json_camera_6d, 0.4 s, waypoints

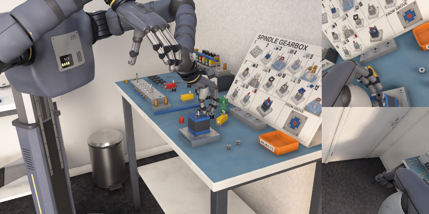R -15 -100 747, 5 92 38, 87 15 -47, 96, tips 15 -12 123, 21 106 124, 4 106 125, -13 107 122, -28 104 102. L 163 9 1166, 5 92 38, -75 29 -59, 16, tips 15 -31 125, 24 -61 126, 6 -62 125, -10 -43 56, -22 -42 51. Base. Camera 575, -5 -92 -38
{"right": {"position": [-0.015, -0.100, 0.747], "rotation": [0.489, -0.359, 0.795, 0.870, 0.145, -0.470], "gripper": 0.096, "thumb": [0.015, -0.012, 0.123], "index": [0.021, 0.106, 0.124], "middle": [0.004, 0.106, 0.125], "ring": [-0.013, 0.107, 0.122], "little": [-0.028, 0.104, 0.102]}, "left": {"position": [0.163, 0.009, 1.166], "rotation": [0.659, 0.257, -0.706, -0.750, 0.289, -0.595], "gripper": 0.016, "thumb": [0.015, -0.031, 0.125], "index": [0.024, -0.061, 0.126], "middle": [0.006, -0.062, 0.125], "ring": [-0.010, -0.043, 0.056], "little": [-0.022, -0.042, 0.051]}, "base": [0.000, 0.000, 0.000]}

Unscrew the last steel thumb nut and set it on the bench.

{"right": {"position": [-0.015, -0.100, 0.748], "rotation": [0.490, -0.358, 0.795, 0.870, 0.145, -0.471], "gripper": 0.096, "thumb": [0.015, -0.012, 0.123], "index": [0.021, 0.106, 0.124], "middle": [0.004, 0.106, 0.125], "ring": [-0.013, 0.107, 0.122], "little": [-0.028, 0.104, 0.102]}, "left": {"position": [0.163, 0.008, 1.167], "rotation": [-0.158, 0.384, -0.910, -0.986, -0.018, 0.164], "gripper": 0.017, "thumb": [0.015, -0.030, 0.125], "index": [0.024, -0.062, 0.126], "middle": [0.006, -0.062, 0.125], "ring": [-0.010, -0.041, 0.062], "little": [-0.021, -0.039, 0.058]}, "base": [0.000, 0.000, 0.000]}
